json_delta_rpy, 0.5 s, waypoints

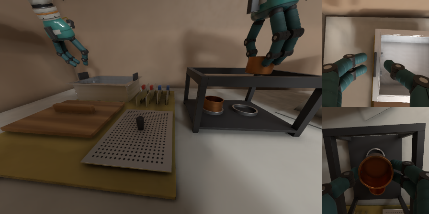R 440 -328 171, -5 -17 -98, -97 25 0, 48, tips 0 -33 145, 12 32 146, -12 32 146. L 747 233 155, 41 -12 -91, -30 -96 0, 28, tips 0 23 145, 12 -22 146, -12 -22 146. Base. Camera 191 -17 177, 89 -17 -43, -19 -98 0

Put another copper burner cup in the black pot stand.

{"right": {"position": {"x": -0.9, "y": -2.3, "z": -81.8}, "rotation": {"roll": -0.2, "pitch": -0.1, "yaw": 0.2}, "grip": 0.26, "thumb": {"thumb_x": 0.0, "thumb_y": 16.2, "thumb_z": -3.7}, "index": {"index_x": 0.0, "index_y": -12.3, "index_z": -2.6}, "middle": {"middle_x": 0.0, "middle_y": -12.9, "middle_z": -2.7}}, "left": {"position": {"x": 0.0, "y": 0.5, "z": -0.1}, "grip": 0.23, "thumb": {"thumb_x": 0.0, "thumb_y": 0.5, "thumb_z": 0.2}, "index": {"index_x": 0.0, "index_y": -0.4, "index_z": 0.1}, "middle": {"middle_x": 0.0, "middle_y": -0.4, "middle_z": 0.1}}}
